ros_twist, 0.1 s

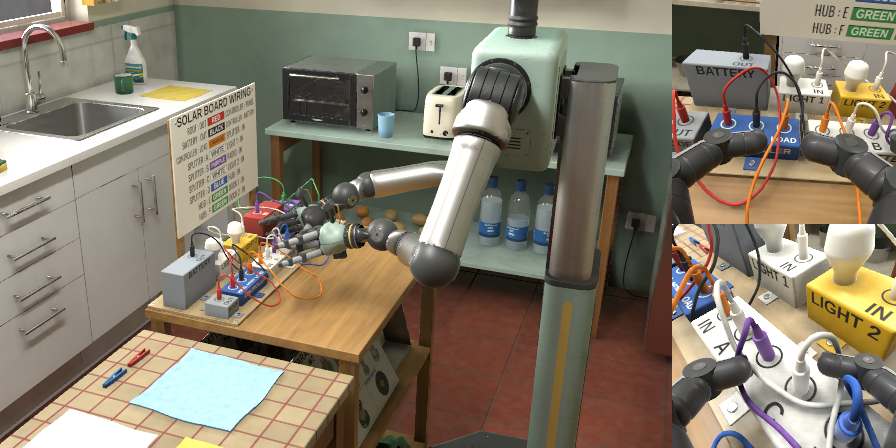R 658 -30 69, 59 72 -37, 76 -65 -7, 43, tips 0 -31 131, 23 98 134, 0 29 131, -23 102 129. L 543 150 159, 98 -3 -21, -4 -100 -1, 21, tips 0 20 129, 23 -102 129, 0 -18 130, -23 -103 129. Base. Camera -149 1865 947, 30 -88 -37, -95 -32 1

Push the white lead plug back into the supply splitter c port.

right_twist: {linear: {x: -0.004, y: -0.009, z: 0.023}, angular: {x: 0.00, y: 0.00, z: 0.00}}
right_gripper: {position: 0.042}
right_thumb: {thumb_x: 0.000, thumb_y: 0.000, thumb_z: 0.000}
right_index: {index_x: 0.000, index_y: 0.000, index_z: 0.000}
right_middle: {middle_x: 0.000, middle_y: 0.000, middle_z: 0.000}
right_ring: {ring_x: 0.000, ring_y: 0.000, ring_z: 0.000}
left_twist: {linear: {x: 0.000, y: 0.000, z: 0.000}, angular: {x: 0.00, y: 0.00, z: 0.00}}
left_gripper: {position: 0.021}
left_thumb: {thumb_x: 0.000, thumb_y: 0.000, thumb_z: 0.000}
left_index: {index_x: 0.000, index_y: 0.000, index_z: 0.000}
left_middle: {middle_x: 0.000, middle_y: 0.000, middle_z: 0.000}
left_ring: {ring_x: 0.000, ring_y: 0.000, ring_z: 0.000}
cmd_vel: {linear: {x: 0.000, y: 0.000}, angular: {z: 0.00}}
